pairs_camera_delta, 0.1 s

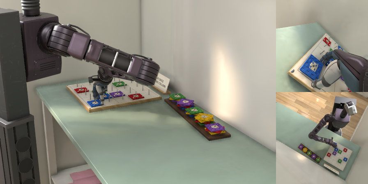R -172 35 1913, 1 94 34, -41 -31 86, 59, tips 12 3 104, 20 74 105, 5 74 105, -9 35 49, -18 34 45. Base. Camera 717, -1 -94 -34

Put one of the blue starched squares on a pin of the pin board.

position x=+0 y=-10 z=-3 grip=+11 thumb thumb_x=+0 thumb_y=-4 thumb_z=+0 index index_x=+0 index_y=+6 index_z=+0 middle middle_x=+0 middle_y=+6 middle_z=+0 ring ring_x=+0 ring_y=+0 ring_z=+2 little little_x=+0 little_y=+0 little_z=+1 | base forward=+0 left=+0 turn_left=+0.0
